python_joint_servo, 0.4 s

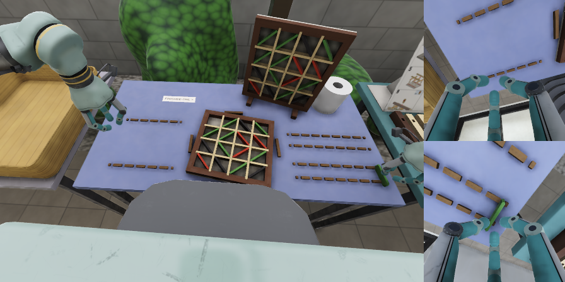R joints 94 84 -117 93 -113 79 -103, 366 -565 47, 0 0 -100, 1 -100 0, 21, tips 0 -18 146, 16 10 147, -16 10 147. L joints 98 65 -98 119 -121 106 -58, 414 326 176, 0 0 -100, 21 -98 0, 21, tips 0 18 147, 17 -9 147, -16 -9 147. Torso joints 379. Base. Camera 94 4 600, 54 4 -84, 7 -100 0
right.servo_j([1.640, 1.465, -2.041, 1.628, -1.978, 1.381, -1.806])
right.gripper.move(0.021)
right.move_thumb(0.000, -0.018, 0.146)
right.move_index(0.016, 0.010, 0.147)
right.move_middle(-0.016, 0.010, 0.147)
left.servo_j([1.702, 1.127, -1.702, 2.071, -2.114, 1.854, -1.010])
left.gripper.move(0.021)
left.move_thumb(0.000, 0.018, 0.147)
left.move_index(0.017, -0.009, 0.147)
left.move_middle(-0.016, -0.009, 0.147)
torso.move(0.379)
base.move(0.000, 0.000, 0.000)

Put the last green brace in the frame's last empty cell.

right.servo_j([1.610, 1.438, -2.047, 1.605, -1.965, 1.338, -1.792])
right.move_index(0.016, 0.009, 0.147)
right.move_middle(-0.016, 0.009, 0.147)
left.move_index(0.016, -0.009, 0.147)
